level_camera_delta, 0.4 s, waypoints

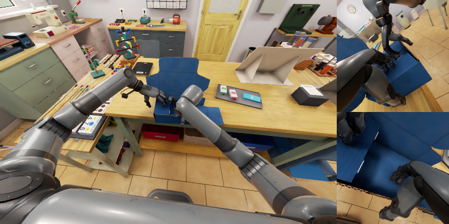R 92 531 393, -11 95 -30, 29 32 90, 73, tips 17 -1 123, 27 87 124, 6 89 124, -16 85 121. L -69 482 459, 22 97 -1, -97 22 7, 75, tips 16 -1 124, 28 -92 125, 6 -93 124, -17 -93 121. Base. Head 7 50. Camera 562, 0 77 64, 100 0 0

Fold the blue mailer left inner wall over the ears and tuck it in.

R501521497494499500499t500503500i500504501m500501500r500500500 L503509502500500507474t500485500i499510500m500508500r502518500 B500500500
